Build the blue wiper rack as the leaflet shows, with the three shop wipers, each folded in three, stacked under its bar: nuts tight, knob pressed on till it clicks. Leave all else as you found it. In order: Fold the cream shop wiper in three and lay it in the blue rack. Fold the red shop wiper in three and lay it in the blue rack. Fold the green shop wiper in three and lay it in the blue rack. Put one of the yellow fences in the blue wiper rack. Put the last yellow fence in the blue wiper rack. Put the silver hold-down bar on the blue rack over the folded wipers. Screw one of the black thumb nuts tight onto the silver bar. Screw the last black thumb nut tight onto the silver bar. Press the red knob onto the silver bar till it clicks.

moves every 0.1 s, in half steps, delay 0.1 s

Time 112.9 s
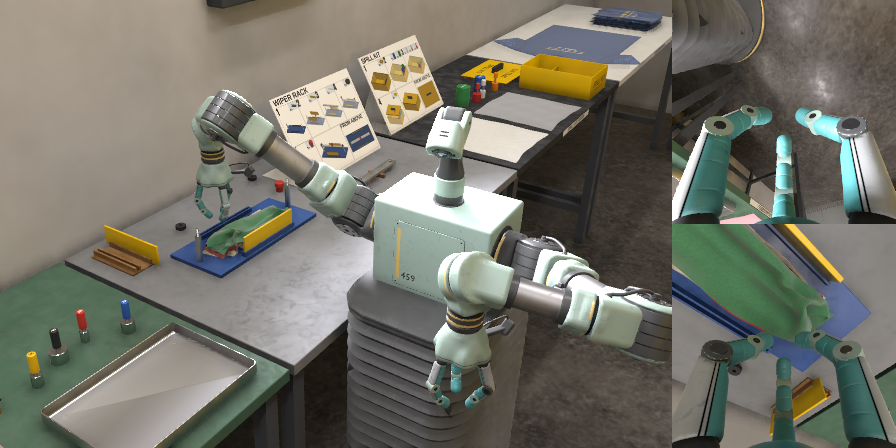C529 R417724679501600499460500408028t500478647i519511647m481511647e441636621 L549714491500600500583500444031t500523647i520488647m479488646e617670481

R363498478500440503500
R363496478500440503500
R366498479500440503500e467544544
R370498481500442503500e465554550
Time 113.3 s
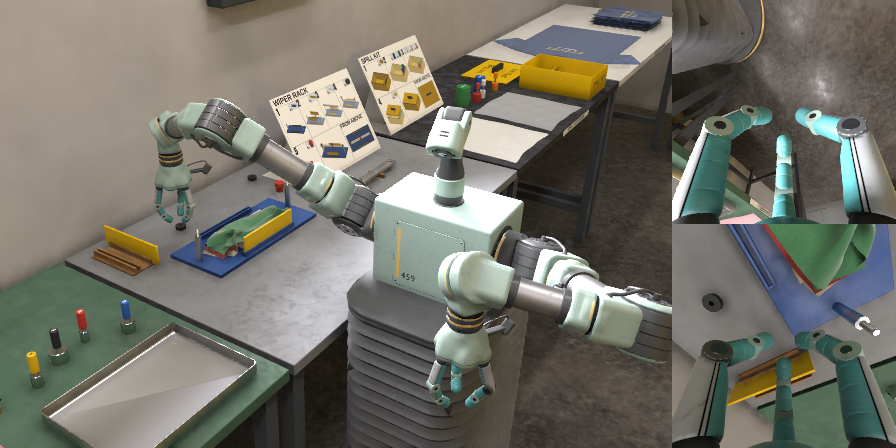C529 R391724675501600499498499400028t500478647i519511647m481511647e436642625 L549714491500600500583500444031t500523647i520488647m479488646e617670481

R375498482500444503500e461566555
R392508484500448503500e462576553
R412522487500450503500
R445522493500466503500
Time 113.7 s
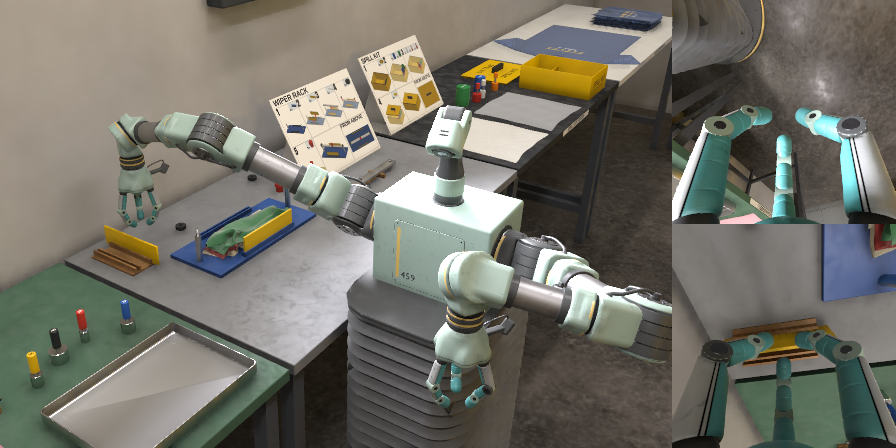C529 R369726672501600500532499405028t500478647i519511647m481511647e429654635 L549714491500600500583500444031t500523647i520488647m479488646e617670481

R476510498500482503500
hold
hold
R503496500
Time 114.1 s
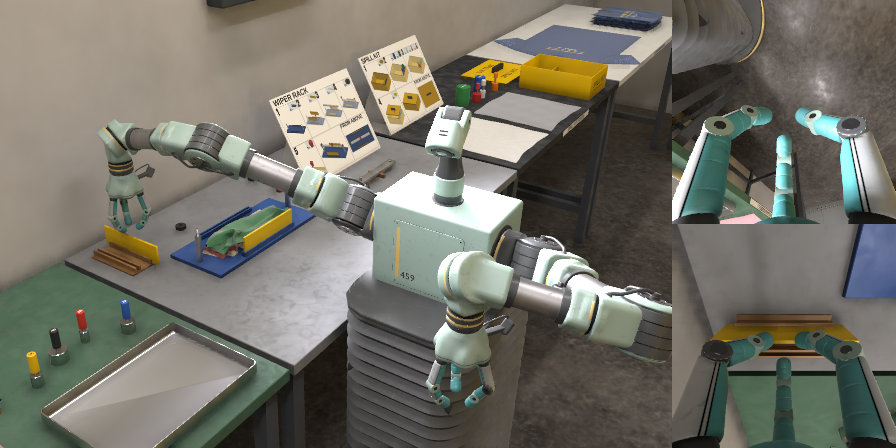C529 R364728671501600500544499410028t500478647i519511647m481511647e426661640 L549714491500600500583500444031t500523647i520488647m479488646e617670481

hold
hold
R502516499
R502532499
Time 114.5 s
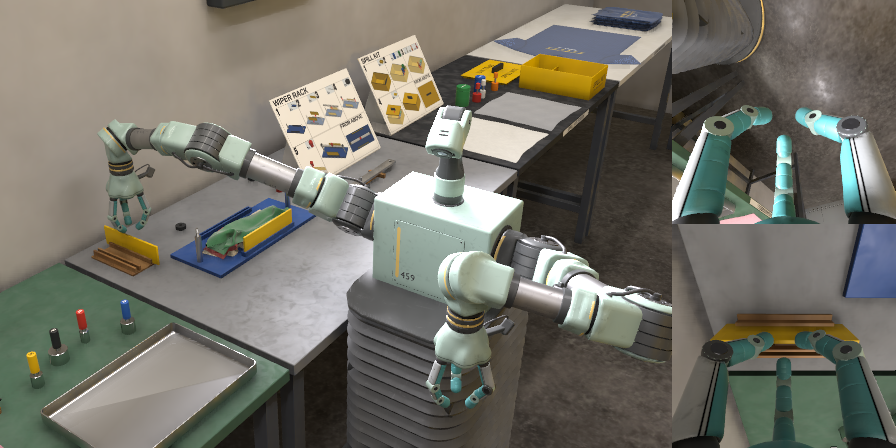C529 R364728671500600500543499410028t500478647i519511647m481511647e426661640 L549714491500600500583500444031t500523647i520488647m479488646e617670481

R502540499
R500536500
R502528499
R503520500
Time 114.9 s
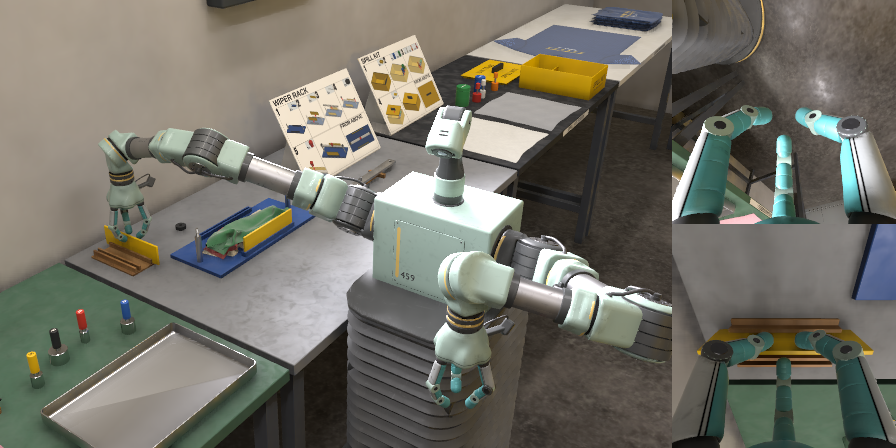C529 R363736671500600500543499410028t500478647i519511647m481511647e425664639 L549714491500600500583500444031t500523647i520488647m479488646e617670481

R504510502
hold
hold
Rt500504500i496498500m504498500
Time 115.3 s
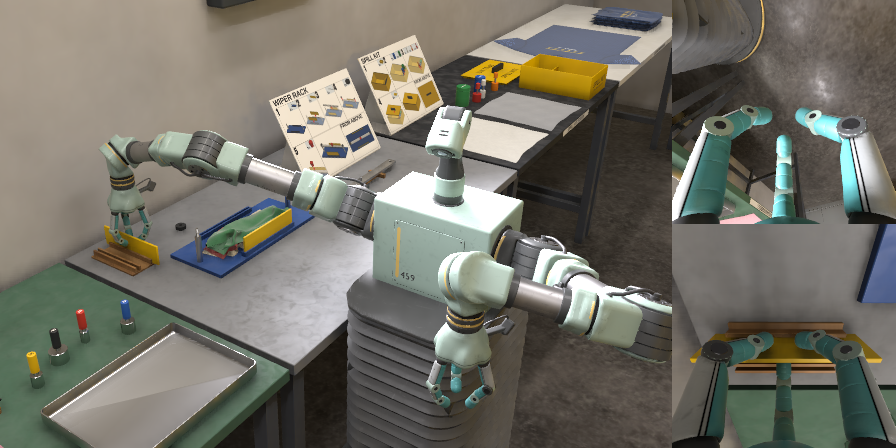C529 R363738671500600500543499410028t500478647i519511647m481511647e424665639 L549714491500600500583500444031t500523647i520488647m479488646e617670481

R503498500t500505500i496497500m505497500
Ri495497500m505497500
Rt500505500i495497500m505497500
Rt500505500i495497500m505497500
